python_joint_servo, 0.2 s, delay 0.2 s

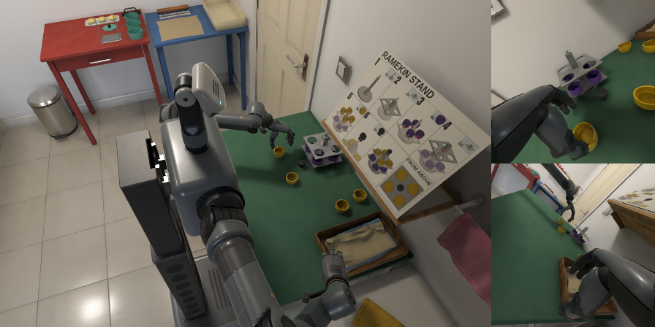R joints -25 107 -28 123 11 24 34, 377 -293 96, 21 18 -96, 39 89 25, 58, tips 17 10 124, 27 84 125, 6 84 124, -16 84 121. L joints -21 52 -7 127 33 -50 31, 456 318 72, 4 -16 -99, -100 4 -5, 65, tips 16 -6 123, 27 -87 125, 6 -88 125, -16 -88 121. Torso joints 720. Base. Camera 5 -607 1148, 18 62 -77, 95 -30 -1
right.servo_j([-0.435, 1.865, -0.496, 2.139, 0.201, 0.420, 0.589])
right.gripper.move(0.058)
right.move_thumb(0.017, 0.010, 0.124)
right.move_index(0.027, 0.084, 0.125)
right.move_middle(0.006, 0.084, 0.124)
right.move_ring(-0.016, 0.084, 0.121)
left.servo_j([-0.372, 0.900, -0.122, 2.218, 0.583, -0.880, 0.536])
left.gripper.move(0.065)
left.move_thumb(0.016, -0.006, 0.123)
left.move_index(0.027, -0.087, 0.125)
left.move_middle(0.006, -0.088, 0.125)
left.move_ring(-0.016, -0.088, 0.121)
torso.move(0.720)
base.move(0.000, 0.000, 0.000)

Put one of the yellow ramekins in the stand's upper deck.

right.servo_j([-0.437, 1.866, -0.495, 2.140, 0.203, 0.420, 0.587])
left.servo_j([-0.398, 0.883, -0.138, 2.219, 0.541, -0.863, 0.535])
left.move_thumb(0.017, -0.006, 0.123)
